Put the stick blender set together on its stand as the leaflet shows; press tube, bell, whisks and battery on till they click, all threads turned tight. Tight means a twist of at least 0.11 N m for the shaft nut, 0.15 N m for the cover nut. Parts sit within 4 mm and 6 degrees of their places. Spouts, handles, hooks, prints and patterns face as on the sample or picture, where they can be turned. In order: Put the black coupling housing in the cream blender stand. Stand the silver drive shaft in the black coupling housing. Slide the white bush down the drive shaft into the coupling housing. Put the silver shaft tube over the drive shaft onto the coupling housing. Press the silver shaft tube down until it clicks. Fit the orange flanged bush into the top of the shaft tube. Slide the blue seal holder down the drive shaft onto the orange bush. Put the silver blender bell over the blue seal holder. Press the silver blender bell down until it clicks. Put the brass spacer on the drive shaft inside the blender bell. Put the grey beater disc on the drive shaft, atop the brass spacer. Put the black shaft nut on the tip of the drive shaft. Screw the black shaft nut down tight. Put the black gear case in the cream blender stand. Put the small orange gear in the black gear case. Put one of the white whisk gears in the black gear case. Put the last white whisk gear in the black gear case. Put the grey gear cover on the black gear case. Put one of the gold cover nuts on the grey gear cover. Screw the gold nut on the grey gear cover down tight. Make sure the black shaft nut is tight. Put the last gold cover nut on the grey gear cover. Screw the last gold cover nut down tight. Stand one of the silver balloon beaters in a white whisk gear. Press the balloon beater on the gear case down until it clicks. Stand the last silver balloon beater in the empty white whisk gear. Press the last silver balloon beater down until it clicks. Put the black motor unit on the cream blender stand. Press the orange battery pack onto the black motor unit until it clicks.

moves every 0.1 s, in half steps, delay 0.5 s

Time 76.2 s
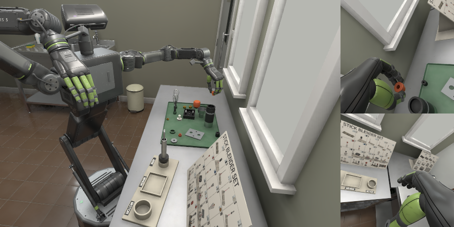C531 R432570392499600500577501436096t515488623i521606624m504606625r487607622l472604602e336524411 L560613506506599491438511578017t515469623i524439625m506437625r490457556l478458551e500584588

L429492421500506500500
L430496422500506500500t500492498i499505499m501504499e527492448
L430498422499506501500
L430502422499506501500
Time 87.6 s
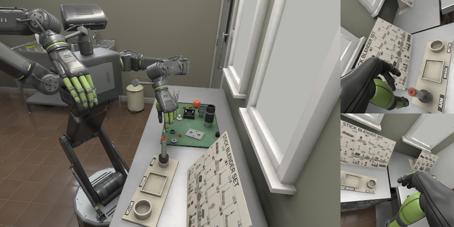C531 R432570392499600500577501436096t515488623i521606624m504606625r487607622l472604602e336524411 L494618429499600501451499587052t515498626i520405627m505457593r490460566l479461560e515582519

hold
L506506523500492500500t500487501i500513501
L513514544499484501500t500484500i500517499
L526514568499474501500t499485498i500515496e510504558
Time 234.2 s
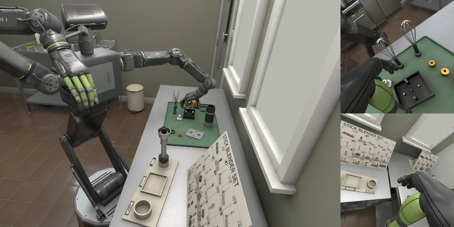C531 R432569392499600500577501436096t515488623i521606624m504606625r487607622l472604602e336524411 L537660547502599517598501482091t515506624i524400626m506400625r490459566l479461560e509584574

hold
hold
L496496499
hold
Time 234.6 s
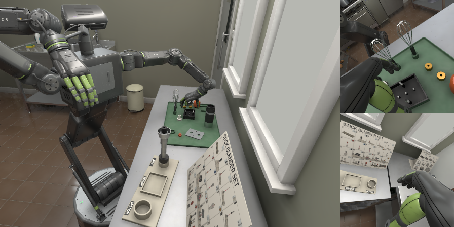C531 R432569392499600500577501436096t515488623i521606624m504606625r487607622l472604602e336524411 L537661548502598517599501484091t515506624i524400626m506400625r490459566l479461560e508584574

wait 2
L497512497
L497524497499500499500
L497530497
L499530499
L497526500
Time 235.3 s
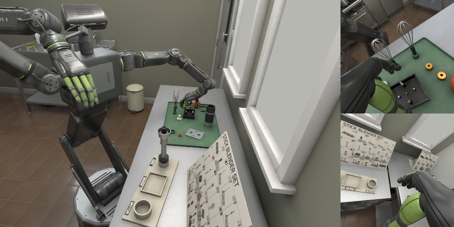C531 R432569392499600500577501436096t515488623i521606624m504606625r487607622l472604602e336524411 L537661548502598517599501484091t515506624i524400626m506400625r490459566l479461560e508584575

L497524500
L497520500
L497516500
hold
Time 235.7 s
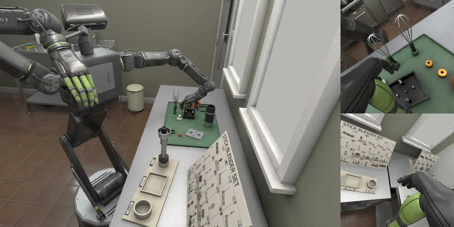C531 R432569392499600500577501436096t515488623i521606624m504606625r487607622l472604602e336524411 L537666547502599517599501484091t515506624i524400626m506400625r490459566l479461560e509587573

hold
Lt500493500i500505500m500506500
Lt500487500i500511500m500512500
Lt500488500i500511500m500512500
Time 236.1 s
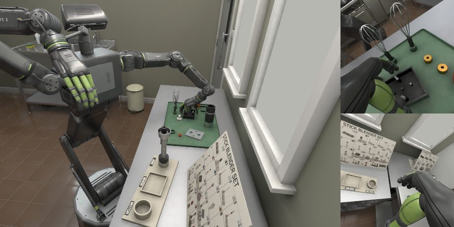C531 R432569392499600500577501436096t515488623i521606624m504606625r487607622l472604602e336524411 L537672547502599517599501484091t515506624i524400626m506400625r490459566l479461560e510588571

Lt500495500i500509500m500505500
Lt500496501i500499500m500501500
Lt501489501i499500500m500503500r500500498l500499498
Lt501483501i499503501m500505500r500500497l501500497
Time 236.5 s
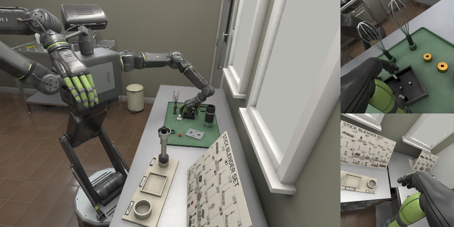C531 R432569392499600500577501436096t515488623i521606624m504606625r487607622l472604602e336524411 L537673547502599517599501484084t515503624i524403626m506403625r490459566l479461560e510589571

L497498500t501484500i499506501m500507500l501500497
Li500507501r500500497l501500497
Lm500509499r500500497
Ll500500498
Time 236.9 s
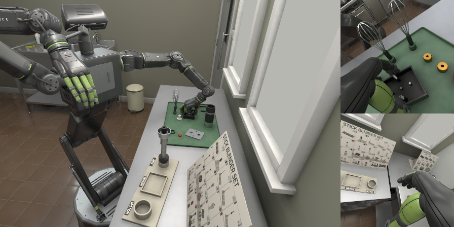C531 R432569392499600500577501436096t515488623i521606624m504606625r487607622l472604602e336524411 L537673547502599517599501484075t515498624i524409626m506409625r490459566l479461560e510589571

Lr500500497l500500498
hold
L497494500r500499497l500499498
L497478500
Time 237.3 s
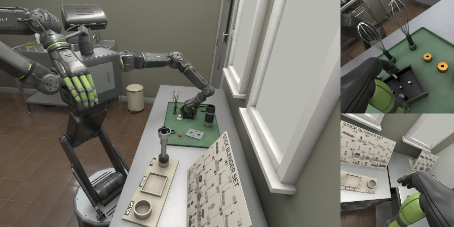C531 R432569392499600500577501436096t515488623i521606624m504606625r487607622l472604602e336524411 L537673547502599517599501484073t515496625i524408626m507408625r490460561l479461555e510589571

L499458499500498500500
L499446490500488500500t499486500m500508500r499499498l500499499
L497442480500478500500e499480507
L491446469500468500500e500480506
L486454460500464500500
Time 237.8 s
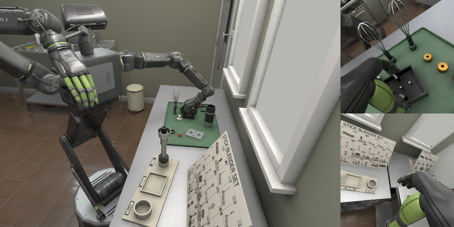C531 R432570392499600500577501436096t515488623i521606624m504606625r487607622l472604602e336524411 L537671547502599517599501484073t515496625i524408626m507408625r491459558l479460553e510588571

L477458455500462500500t501486500r500499499l500499499
L470462453500462500500
L464466453500462500500
L460468452500462500500
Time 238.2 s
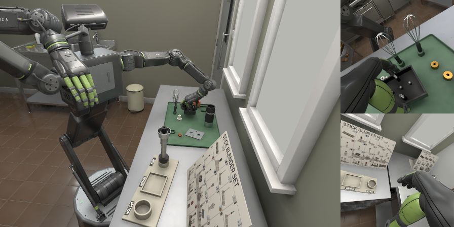C531 R432569392499600500577501436096t515488623i521606624m504606625r487607622l472604602e336524411 L536660543500599517600500499073t514496625i524408626m507408626r490458556l478459552e509584574

L457470449499464499500
L455472449499462499500
L450476448499462501500
L449476446499462501500
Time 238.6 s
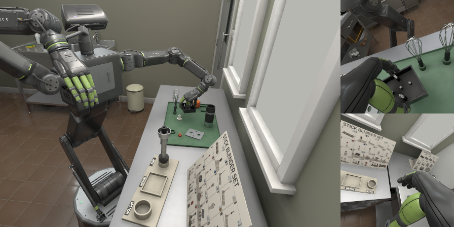C531 R432569392499600500577501436096t515488623i521606624m504606625r487607622l472604602e336524411 L531652533495598517596500527073t514496625i524408626m507408626r490457556l478458551e507583577

L447478445500462500500
L445480442500462500500e487496516
L442480439499462501500e489492511
L442480439497462500500
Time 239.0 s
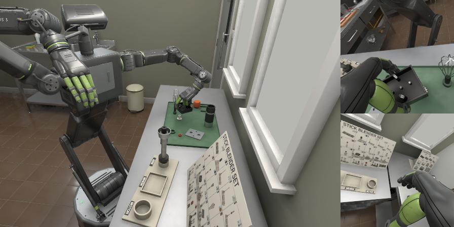C531 R432569392499600500577501436096t515488623i521606624m504606625r487607622l472604602e336524411 L521646522491598515585500553073t514496625i524408626m507408626r490457556l478458551e504582582

L440482438499462499500
L438484435500462500500
L438484432500462500500
L438482429500462500500
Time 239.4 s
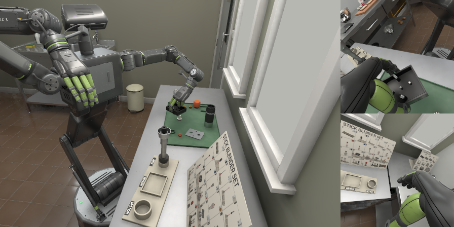C531 R432569392499600500577501436096t515488623i521606624m504606625r487607622l472604602e336524411 L509642509487598512566500575073t514496625i524408626m507408626r490457556l478458551e502582585

L439482425497462500500e521482465
L438484421497462500500e530474448
L440484418500462500500e537468429
L442484414500462500500
